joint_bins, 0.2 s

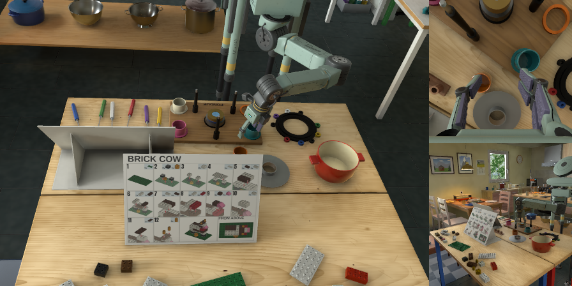R joints -36 96 81 100 70 97 79, 675 -146 106, -19 -10 -98, -57 82 2, 73. Torso joints 592. Base. Camera 1750 -464 1139, -69 12 -71, 8 99 9

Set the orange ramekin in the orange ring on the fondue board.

148 121 130 85 122 137 159 155 128 128 128 128
